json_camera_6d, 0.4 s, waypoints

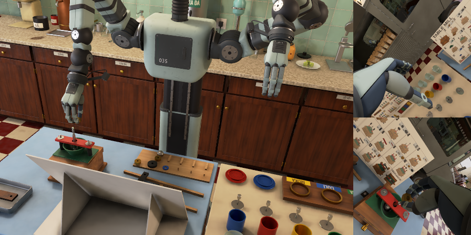R -333 2 1034, -5 86 51, -22 49 -85, 18, tips 13 23 104, 20 54 105, 5 54 105, -8 36 47. L 243 -88 831, -6 86 51, 25 -48 84, 81, tips 13 10 103, 18 -89 104, 3 -89 105, -11 -90 102. Base. Camera 776, 6 -86 -51
{"right": {"position": [-0.333, 0.002, 1.034], "rotation": [0.975, 0.152, -0.163, -0.218, 0.488, -0.845], "gripper": 0.018, "thumb": [0.013, 0.023, 0.104], "index": [0.020, 0.054, 0.105], "middle": [0.005, 0.054, 0.105], "ring": [-0.008, 0.036, 0.047]}, "left": {"position": [0.243, -0.088, 0.831], "rotation": [-0.966, -0.175, 0.189, 0.251, -0.479, 0.841], "gripper": 0.081, "thumb": [0.013, 0.010, 0.103], "index": [0.018, -0.089, 0.104], "middle": [0.003, -0.089, 0.105], "ring": [-0.011, -0.090, 0.102]}, "base": [0.000, 0.000, 0.000]}

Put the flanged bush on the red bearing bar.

{"right": {"position": [-0.350, 0.014, 1.034], "rotation": [0.966, 0.170, -0.195, -0.254, 0.484, -0.837], "gripper": 0.004, "thumb": [0.014, 0.038, 0.100], "index": [0.019, 0.047, 0.103], "middle": [0.004, 0.046, 0.102], "ring": [-0.008, 0.035, 0.048]}, "left": {"position": [0.242, -0.089, 0.832], "rotation": [-0.966, -0.174, 0.189, 0.251, -0.478, 0.842], "gripper": 0.081, "thumb": [0.013, 0.010, 0.103], "index": [0.018, -0.089, 0.104], "middle": [0.003, -0.089, 0.105], "ring": [-0.011, -0.090, 0.102]}, "base": [-0.001, -0.001, 0.000]}
